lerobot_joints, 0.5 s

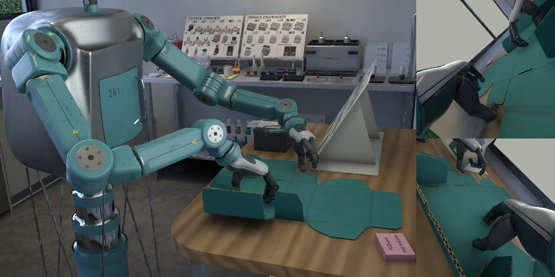R joints 46 25 -57 96 32 -62 32, 519 -51 18, -3 11 -99, 90 44 2, 51, tips 15 14 124, 21 79 125, 4 81 125. L joints 46 28 -39 60 107 -41 -74, 622 162 24, 29 -40 -87, -51 70 -50, 40, tips 15 -9 115, 15 -84 116, 6 -43 74. Torso joints 300. Base. Camera 830 -1115 539, -35 88 -31, 93 36 -5
{"right_j1.pos": 46.3, "right_j2.pos": 24.7, "right_j3.pos": -56.5, "right_j4.pos": 95.6, "right_j5.pos": 32.0, "right_j6.pos": -61.5, "right_j7.pos": 31.6, "right_grip.pos": 53, "right_thumb_x.pos": 15.0, "right_thumb_y.pos": 13.6, "right_thumb_z.pos": 124.4, "right_index_x.pos": 20.7, "right_index_y.pos": 78.7, "right_index_z.pos": 124.9, "right_middle_x.pos": 4.1, "right_middle_y.pos": 80.8, "right_middle_z.pos": 125.4, "left_j1.pos": 46.0, "left_j2.pos": 28.3, "left_j3.pos": -38.9, "left_j4.pos": 59.5, "left_j5.pos": 106.6, "left_j6.pos": -41.4, "left_j7.pos": -74.5, "left_grip.pos": 42, "left_thumb_x.pos": 14.7, "left_thumb_y.pos": -8.7, "left_thumb_z.pos": 114.8, "left_index_x.pos": 15.0, "left_index_y.pos": -84.1, "left_index_z.pos": 116.4, "left_middle_x.pos": 5.9, "left_middle_y.pos": -43.2, "left_middle_z.pos": 74.1, "t1.pos": 299.9, "forward.pos": 0.0, "left.pos": 0.0, "turn_left.pos": 0.0}

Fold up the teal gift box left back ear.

{"right_j1.pos": 45.8, "right_j2.pos": 24.4, "right_j3.pos": -56.9, "right_j4.pos": 93.7, "right_j5.pos": 32.7, "right_j6.pos": -60.7, "right_j7.pos": 31.0, "right_grip.pos": 51, "right_thumb_x.pos": 15.8, "right_thumb_y.pos": 17.6, "right_thumb_z.pos": 123.5, "right_index_x.pos": 20.7, "right_index_y.pos": 78.8, "right_index_z.pos": 125.0, "right_middle_x.pos": 3.9, "right_middle_y.pos": 85.3, "right_middle_z.pos": 127.4, "left_j1.pos": 46.7, "left_j2.pos": 29.1, "left_j3.pos": -40.2, "left_j4.pos": 62.7, "left_j5.pos": 104.6, "left_j6.pos": -40.2, "left_j7.pos": -69.9, "left_grip.pos": 40, "left_thumb_x.pos": 15.5, "left_thumb_y.pos": -10.4, "left_thumb_z.pos": 115.5, "left_index_x.pos": 15.1, "left_index_y.pos": -84.0, "left_index_z.pos": 116.5, "left_middle_x.pos": 5.9, "left_middle_y.pos": -43.2, "left_middle_z.pos": 74.0, "t1.pos": 299.2, "forward.pos": 0.0, "left.pos": -0.1, "turn_left.pos": 0.0}
